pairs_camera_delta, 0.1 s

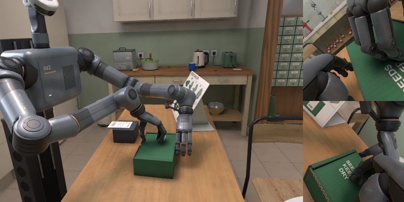R -3 160 936, -2 96 29, 98 -4 21, 47, tips 18 18 124, 27 81 124, 6 81 124, -15 76 121. L 128 193 930, 3 97 23, 17 -23 96, 96, tips 17 13 122, 29 -107 123, 6 -107 125, -18 -107 121. Base. Camera 522, -3 -95 -30

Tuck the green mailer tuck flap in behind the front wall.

R: position x=-2 y=+5 z=+1 rotation rx=-0.5 ry=-0.9 rz=+2.0 grip=+12 thumb thumb_x=-1 thumb_y=-12 thumb_z=+0 index index_x=+1 index_y=+6 index_z=+0 middle middle_x=+0 middle_y=+7 middle_z=+0 ring ring_x=-1 ring_y=+11 ring_z=+0 | L: position x=+0 y=-1 z=+0 rotation rx=+0.0 ry=+0.1 rz=-0.1 thumb thumb_x=+0 thumb_y=-1 thumb_z=+0 index index_x=+0 index_y=+0 index_z=+1 middle middle_x=+0 middle_y=+0 middle_z=+0 ring ring_x=+0 ring_y=+0 ring_z=+0 | base forward=+0 left=+0 turn_left=+0.0
